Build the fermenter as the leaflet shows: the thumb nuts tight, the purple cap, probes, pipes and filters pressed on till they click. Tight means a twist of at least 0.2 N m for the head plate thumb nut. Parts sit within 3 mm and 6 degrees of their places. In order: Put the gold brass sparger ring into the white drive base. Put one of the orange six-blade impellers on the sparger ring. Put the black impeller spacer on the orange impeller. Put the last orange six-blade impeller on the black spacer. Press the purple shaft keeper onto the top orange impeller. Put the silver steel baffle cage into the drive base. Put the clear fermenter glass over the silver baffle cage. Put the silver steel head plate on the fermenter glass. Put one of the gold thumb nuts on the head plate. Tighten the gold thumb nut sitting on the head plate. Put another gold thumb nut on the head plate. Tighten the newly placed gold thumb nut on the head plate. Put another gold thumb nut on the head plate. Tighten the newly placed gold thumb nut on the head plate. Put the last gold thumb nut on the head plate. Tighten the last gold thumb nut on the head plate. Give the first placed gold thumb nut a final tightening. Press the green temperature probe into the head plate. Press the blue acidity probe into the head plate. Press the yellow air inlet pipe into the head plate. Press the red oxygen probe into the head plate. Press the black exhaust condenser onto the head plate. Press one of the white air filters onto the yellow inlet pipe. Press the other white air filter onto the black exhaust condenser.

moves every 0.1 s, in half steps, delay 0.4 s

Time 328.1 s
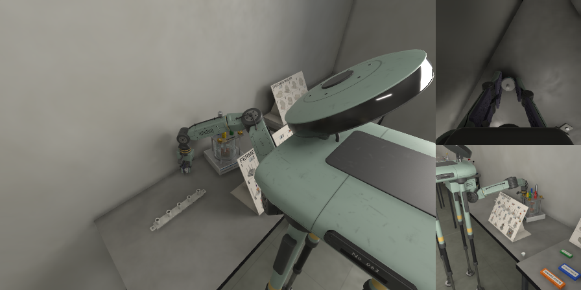C537 R442703469491600503596510475025e533614451

hold
R500488500
R503472501
R518448502500506500500e529492500
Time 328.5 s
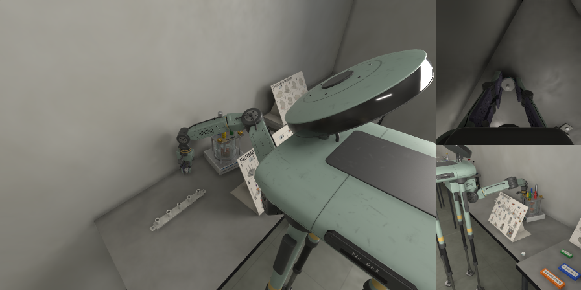C537 R442703469491600503596510475024e533614451

R535426506497512499500e547494502
R548414507496514498500e558504505
R553410508498516497500e554500503
R556412509497516495500e551494497
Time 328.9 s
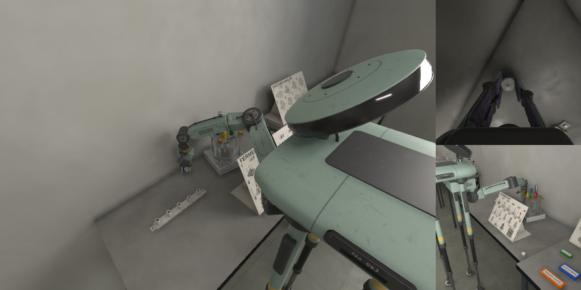C537 R442700469490600503596510475024e533613450

R556410509497516495500e546492496
R556410509497518495500e544502497
R559410509498518497500
R559412509498518497500
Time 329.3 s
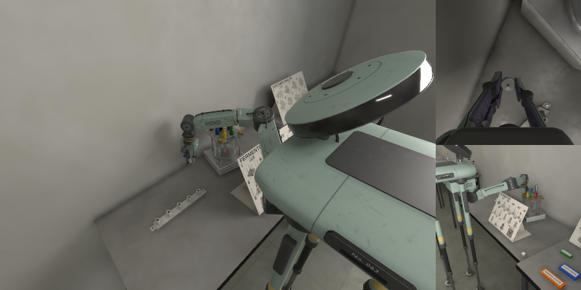C537 R452683470491600503593509465024e545612451

R559410509497518495500
R560414511497518495500
R561414513498518497500e528454474
R564414513498516497500e529454471
